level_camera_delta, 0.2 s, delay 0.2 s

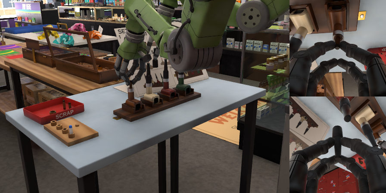R 18 217 1154, -34 94 3, -7 0 -100, 7, tips 19 -11 146, 18 12 146, -18 5 145, -18 -5 145. L -67 277 1032, -20 93 29, -82 0 -57, 5, tips 18 9 147, 18 -11 147, -18 -6 146, -18 7 146. Base. Camera 401, -1 32 95, 100 3 0

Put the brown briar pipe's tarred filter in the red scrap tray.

R500500500500500500493t500516493i500475488m500480489r500520489 L500478500500500500495t500487494i500519492m500514492r500486492 B500500500
